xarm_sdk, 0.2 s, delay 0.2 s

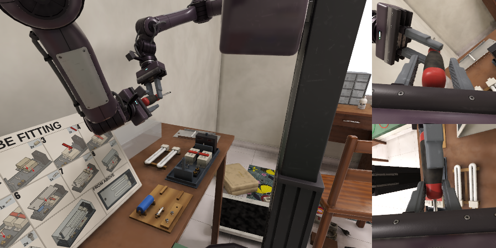R 391 -19 274, -43 38 -81, 88 1 -47, 27. L 389 23 272, 2 -100 -1, -64 -1 -77, 50. Base. Camera -16 635 454, 37 -86 -35, -91 -40 2
right.set_servo_cartesian([390.9, -18.9, 273.8, -150.2, -20.2, 79.5])
right.set_gripper_position(206)
left.set_servo_cartesian([388.7, 22.8, 272.5, -90.4, -40.0, -178.8])
left.set_gripper_position(388)
base.move(0.0, 0.0, 0.0)

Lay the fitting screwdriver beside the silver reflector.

right.set_servo_cartesian([391.2, -20.2, 273.0, -150.4, -20.0, 79.3])
right.set_gripper_position(130)
left.set_servo_cartesian([387.0, 83.7, 272.2, -90.7, -40.2, -178.5])
